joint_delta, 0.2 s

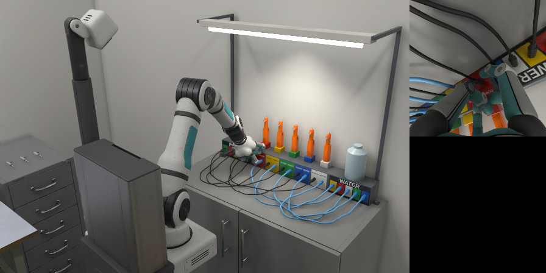R joints -21 30 99 -28 21 41, 706 209 41, 54 3 -84, 84 5 54, 39, tips 0 28 100, 18 -6 143, 16 22 108, -16 22 108, -14 -5 139. Torso joints 528. Base. Camera -586 -856 875, 63 67 -39, 72 -70 -3

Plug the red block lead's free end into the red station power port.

R502500502501499497500t500500499i497501501m500500501r500500500l504502503 B500500500
